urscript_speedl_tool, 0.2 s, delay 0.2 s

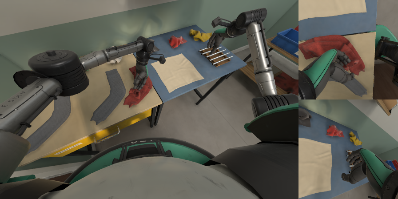R 361 371 529, 0 100 0, 12 0 99, 44, tips 16 17 124, 21 76 125, 4 76 125, -13 76 122, -28 78 109. L -63 472 328, -46 53 -71, -28 -85 -45, 39, tips 15 -20 124, 21 -74 125, 4 -74 125, -13 -75 122, -28 -76 109. Base. Head -8 57. Camera 1319, 1 88 47, 100 -1 0

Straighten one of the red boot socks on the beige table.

speedl(in_tool([0.000, 0.000, 0.000, 0.00, 0.00, 0.00]), a=5) # right
rq_move(138) # right
set_thumb([0.000, 0.000, 0.000]) # right
set_index([0.000, 0.000, 0.000]) # right
set_middle([0.000, 0.000, 0.000]) # right
set_ring([0.000, 0.000, 0.000]) # right
set_little([0.000, 0.000, 0.000]) # right
speedl(in_tool([0.000, 0.031, 0.048, 0.62, -0.01, 0.00]), a=5) # left
rq_move(152) # left
set_thumb([0.000, 0.000, 0.000]) # left
set_index([0.000, 0.000, 0.000]) # left
set_middle([0.000, 0.000, 0.000]) # left
set_ring([0.000, 0.005, 0.000]) # left
set_little([0.000, 0.008, 0.000]) # left
set_base([0.000, 0.000, 0.00])
set_head([0.00, 0.00])
